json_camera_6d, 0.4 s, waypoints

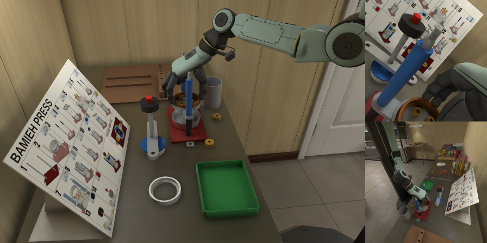R 13 -83 951, 1 79 61, -99 8 -9, 79, tips 19 7 149, 31 106 150, 8 106 150, -13 50 70. Camera 1408, -1 -79 -61
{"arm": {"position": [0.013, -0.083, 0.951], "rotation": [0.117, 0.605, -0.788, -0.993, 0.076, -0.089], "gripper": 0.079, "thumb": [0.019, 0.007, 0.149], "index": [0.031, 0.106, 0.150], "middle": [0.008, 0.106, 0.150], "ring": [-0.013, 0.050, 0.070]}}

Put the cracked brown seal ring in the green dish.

{"arm": {"position": [0.026, -0.102, 0.940], "rotation": [0.125, 0.605, -0.786, -0.992, 0.087, -0.091], "gripper": 0.064, "thumb": [0.020, 0.023, 0.149], "index": [0.030, 0.097, 0.150], "middle": [0.008, 0.099, 0.150], "ring": [-0.013, 0.052, 0.067]}}
